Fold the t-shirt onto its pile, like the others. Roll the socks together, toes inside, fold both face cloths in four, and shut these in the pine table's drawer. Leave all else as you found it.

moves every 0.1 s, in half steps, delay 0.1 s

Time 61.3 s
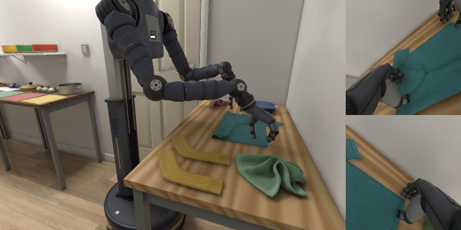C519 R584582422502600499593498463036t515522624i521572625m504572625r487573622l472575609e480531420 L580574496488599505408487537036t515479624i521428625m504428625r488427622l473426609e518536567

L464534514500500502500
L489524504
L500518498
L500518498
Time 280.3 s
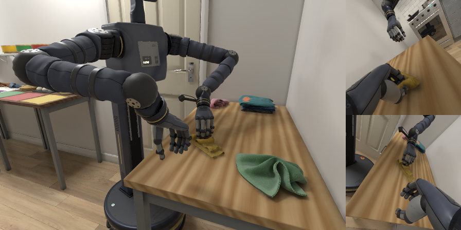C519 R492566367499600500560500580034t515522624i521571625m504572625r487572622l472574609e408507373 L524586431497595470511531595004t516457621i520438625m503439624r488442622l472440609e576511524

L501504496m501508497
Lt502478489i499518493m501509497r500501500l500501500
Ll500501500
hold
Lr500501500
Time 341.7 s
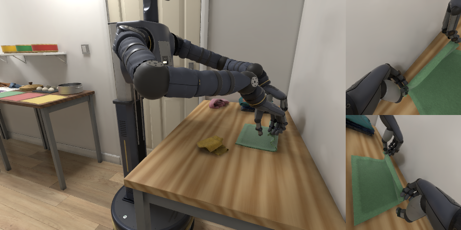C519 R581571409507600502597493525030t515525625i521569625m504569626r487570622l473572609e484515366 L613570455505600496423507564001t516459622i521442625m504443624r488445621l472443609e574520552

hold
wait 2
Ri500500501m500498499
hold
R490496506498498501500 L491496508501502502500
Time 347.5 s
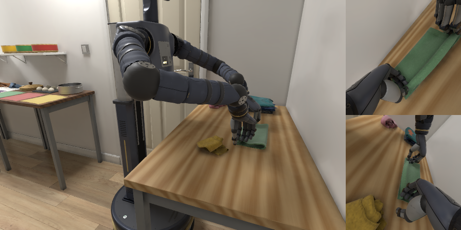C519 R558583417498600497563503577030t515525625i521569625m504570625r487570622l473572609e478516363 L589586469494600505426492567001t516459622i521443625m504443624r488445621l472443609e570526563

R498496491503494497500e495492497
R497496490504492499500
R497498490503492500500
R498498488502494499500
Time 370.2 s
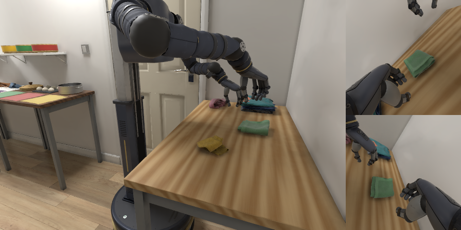C519 R572543429509599505588489546028t515526624i521568625m504568625r487569621l473571609e484489365 L576568492510599491421514560028t515475624i521432625m504432625r488431621l472429609e531526589

R500482500e500484500 L500498500
R500488500e500488500
Re500494500
hold
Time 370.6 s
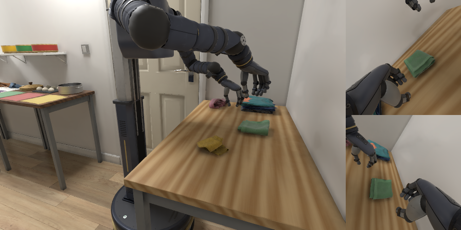C519 R572539429510599505588489546028t515526624i521569625m504568625r487569621l473571609e484485365 L576568492511599491421514560028t515475624i521432625m504432625r488431621l472429609e529522589

hold
R500498500
hold
hold
Le479516494
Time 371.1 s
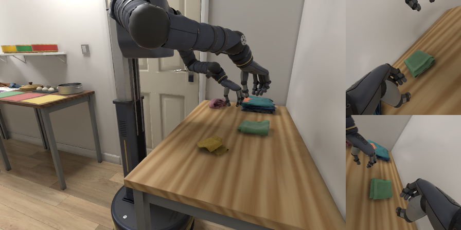C519 R572539429509599505588489546028t515526624i521569625m504568625r487569621l473571609e484485365 L576568492511599491421514560028t515475624i521432625m504432625r488431621l472429609e529522589

Le456532485
Le444538477
Le441538471
Le440538467
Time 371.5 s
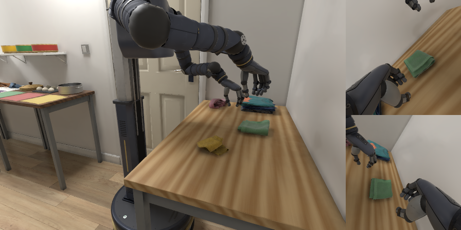C519 R572539429510599505588489546028t515526624i521569625m504568625r487569621l473571609e484485365 L576568492510599491421514560028t515475624i521432625m504432625r488431621l472429609e522528586

Le442534462
Le458522472
hold
hold
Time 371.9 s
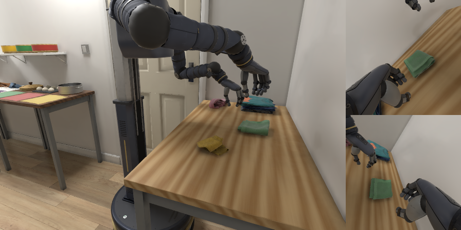C519 R572539429510599505588489546028t515526624i521569625m504568625r487569621l473571609e484485365 L576568492510599491421514560028t515475624i521432625m504432625r488431621l472429609e510535579

hold
L502500499
L504500499 B498500500
L507500496 B496500500
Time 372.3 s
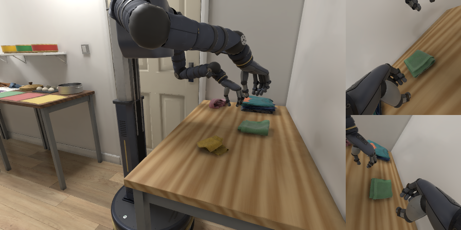C519 R572539429509599505588489546028t515526624i521569625m504568625r487569621l473571609e484485365 L576568492511599491421514560028t515475624i521432625m504432625r488431621l472429609e510535579

L510498497 B494500500
L512498495 B493500499
L515498493 B491500499
R499500498 L516500491 B490500499
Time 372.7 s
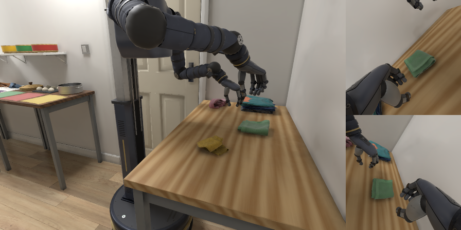C519 R569539430509599505588489546028t515526624i521569625m504568625r487569621l473571609e482485366 L576568492511599491421514560028t515475624i521432625m504432625r488431621l472429609e510535578

L519500492 B489500499
L524498491 B487500499
L525498492 B486500500
R500498503 L526500491 B486500500
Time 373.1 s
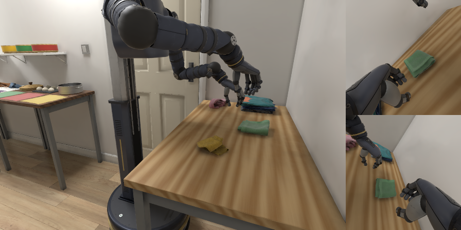C519 R564539432509599505588489546028t515526624i521569625m504568625r487569621l473571609e477485368 L576568492510599491421514560028t515475624i521432625m504432625r488431621l472429609e509535578

L527500488 B485500500
L529500488 B484500499
L529498488 B484500499
R499500498 L528498487 B484500500
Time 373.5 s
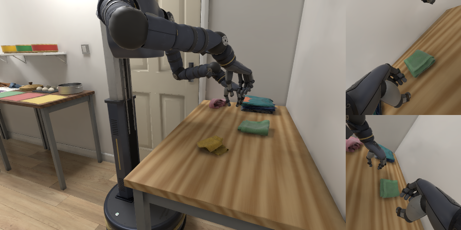C519 R558539435509599505588489546028t515526624i521569625m504568625r487569621l473571609e471485371 L576568492510599491421513560028t515475624i521432625m504432625r488431621l472429609e507536577

R500500500 L529500488 B484500500
L528500490 B484500500
L528500490 B484500500
L528500490 B485500500
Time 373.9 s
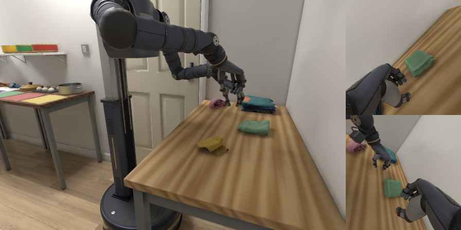C519 R552539437509599505588489546028t515526624i521569625m504568625r487569621l473571609e464485373 L576568492510599491421513560028t515475624i521432625m504432625r488431621l472429609e505535575

L525500489 B486500500
L525498489 B486500500
L524500491 B487500500
L521500490 B489500500
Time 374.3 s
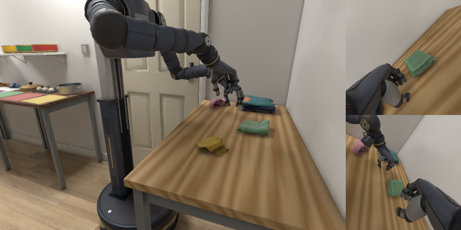C519 R546539440509599505588489546028t515526624i521569625m504568625r487569621l473571609e458485376 L576568492510599491421514560028t515475624i521432625m504432625r488431621l472429609e504535574

L516500491 B490500500
L516500494 B491500500
L515500496 B493500501
L510500497 B494500501
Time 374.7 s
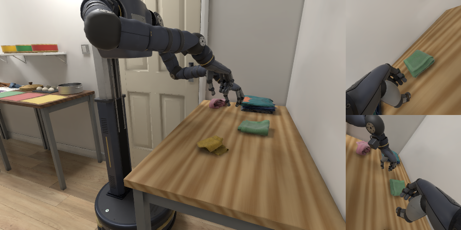C519 R542539441510599505588489546028t515526624i521569625m504568625r487569621l473571609e454485377 L575568492510599491421514560028t515475624i521432625m504432625r488431621l472429609e502534573

L509500498 B496500501
B497500500
L502500499
hold
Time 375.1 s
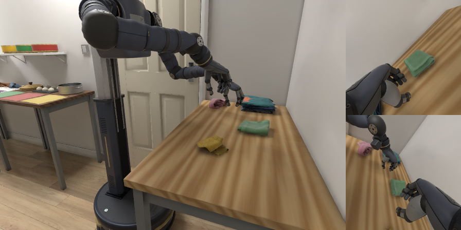C519 R540539442510599505588489546028t515526624i521569625m504568625r487569621l473571609e452485378 L575568492511599491421514560028t515475624i521432625m504432625r488431621l472429609e502534573

hold
hold
E510501
E534505
E567510
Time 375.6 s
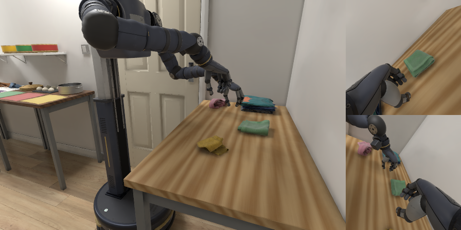C519 R540539442509599505588489546028t515526624i521569625m504568625r487569621l473571609e452485378 L575568492511599491421514560028t515475624i521432625m504432625r488431621l472429609e501534573

E597515
E614517
E612517
E593514
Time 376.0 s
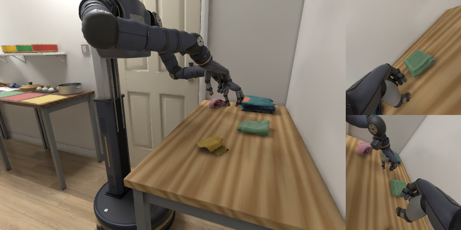C519 R540539442509599505588489546028t515526624i521569625m504568625r487569621l473571609e452485378 L575568492511599491421514560028t515475624i521432625m504432625r488431621l472429609e501534573

E559509
hold
hold
hold
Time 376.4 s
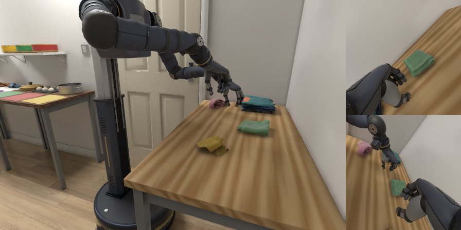C519 R540539442510599505588489546028t515526624i521569625m504568625r487569621l473571609e452485378 L575568492511599491421514560028t515475624i521432625m504432625r488431621l472429609e501534573

hold
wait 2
L500496526500492498500l500499500
L498492552500482498500m500499500r500499500
L496490564498480498500
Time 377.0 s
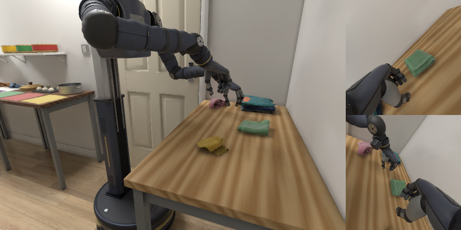C519 R540539442509599505588489546028t515526624i521569625m504568625r487569621l473571609e452485378 L575567494511599492420514558028t515475624i521432625m504432625r488431621l472429609e500534574

L498490564498480496500t500501500i500499500
L498490562500478496500
L498490560500478498500m500499500l500499500
L498490560500480498500
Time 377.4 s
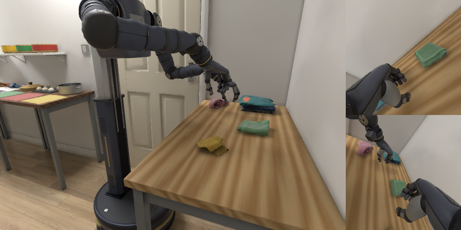C519 R540539442510599505588489546028t515526624i521569625m504568625r487569621l473571609e452485378 L575565508515599493412517544029t515475624i521431625m504431625r488430622l472429609e493535582

L498490560500480496500t500501500i500499500r500499500
L498490560500480496500
L498492562500480498500l500499500
L498492560498480498500
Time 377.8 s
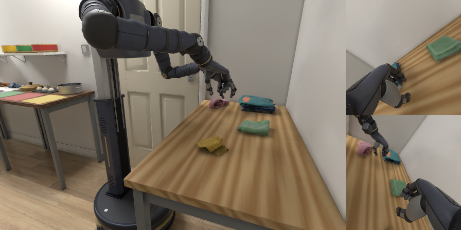C519 R540539442509599505588489546028t515526624i521569625m504568625r487569621l473571609e452485378 L575563522518598494406519529031t515476624i521430625m504430625r488430622l472428609e487535587

L498492556500480496500
L500494534500488498500
hold
L500500502
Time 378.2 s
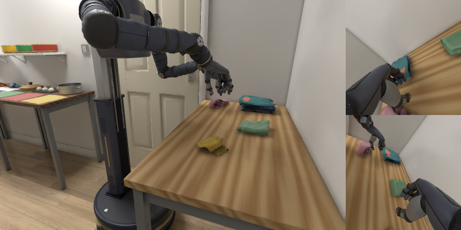C519 R540539442510599505588489546028t515526624i521569625m504568625r487569621l473571609e452485378 L575561533521598496404521517031t515476624i521430625m504430625r488429622l472427609e481534591

hold
L500500504502498500500
L500502522500492500500
L500502540500484500500t500501500m500499500r500499500
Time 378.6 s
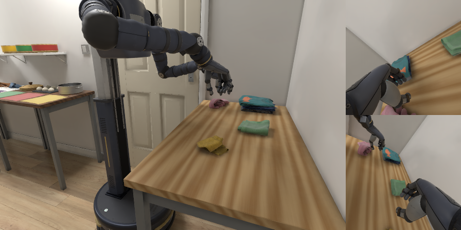C519 R540539442509599505588489546028t515526624i521569625m504568625r487569621l473571609e452485378 L575561534520598497404521516031t515476624i521430625m504430625r488429622l472427609e481534591

L502504550500480500500
L502504552500480500500
L500504552500480500500
L502504550502480500500i500499500l500499500
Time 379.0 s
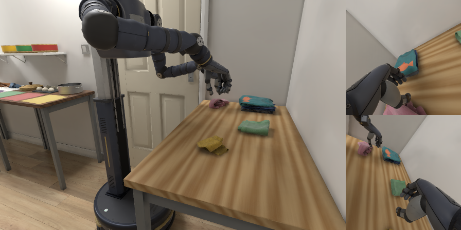C519 R540539442510599505588489546028t515526624i521569625m504568625r487569621l473571609e452485378 L575562544521598499402521503032t515477624i521430625m504429625r487429622l472427609e477534593

L502504550502480500500e488498508
L502504552500480500500
L500504552500480500500
L500504552500480500500
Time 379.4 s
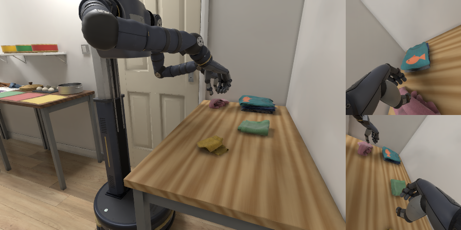C519 R540539442509599505588489546028t515526624i521569625m504568625r487569621l473571609e452485378 L575563555521598502403521488033t515477624i521429625m504429625r487428622l472426609e474534594

L502504550502480500500
L502504546502482500500
L502500530500490500500
L500500510500496500500
